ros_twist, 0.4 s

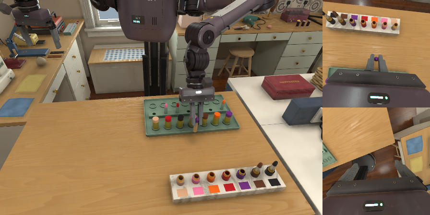R 445 -322 1184, 0 0 -100, 0 -100 0, 110. L 580 284 1015, 45 14 -88, 30 -96 0, 12. Base. Camera 1072 243 1500, -74 -13 -66, -18 98 1

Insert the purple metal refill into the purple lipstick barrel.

right_twist: {linear: {x: 0.000, y: 0.001, z: 0.000}, angular: {x: 0.00, y: 0.00, z: 0.00}}
right_gripper: {position: 0.110}
left_twist: {linear: {x: 0.141, y: 0.195, z: 0.007}, angular: {x: 0.00, y: 0.00, z: 0.00}}
left_gripper: {position: 0.000}
cmd_vel: {linear: {x: 0.000, y: 0.000}, angular: {z: 0.000}}
